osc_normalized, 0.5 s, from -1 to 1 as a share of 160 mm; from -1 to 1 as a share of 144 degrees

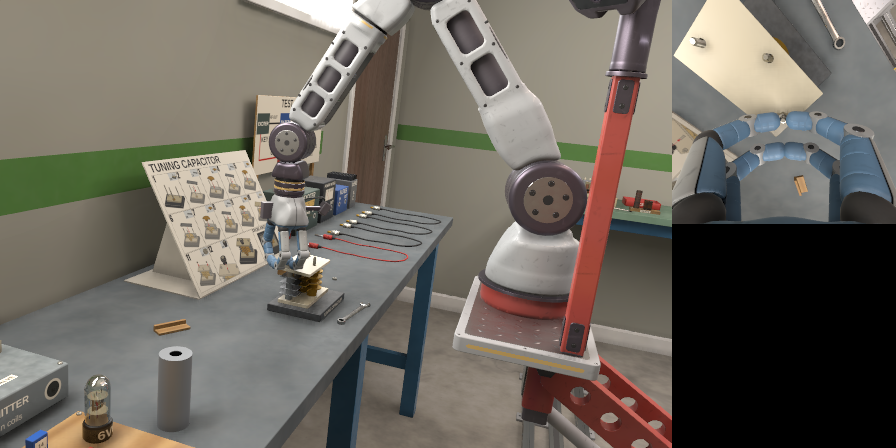R 704 49 92, 0 0 -100, -71 70 0, 5, tips 18 -11 130, 18 10 130, -18 6 129, -18 -6 129. Base. Camera 281 1070 442, 29 -93 -22, -94 -32 9

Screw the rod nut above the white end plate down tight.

[0.030, -0.086, 0.001, 0.004, 0.001, -0.323, 1.00, 0.000, 0.008, 0.003, 0.000, -0.023, -0.009, 0.000, -0.012, 0.000, 0.000, 0.012, 0.000, 0.000, 0.000, 0.000]
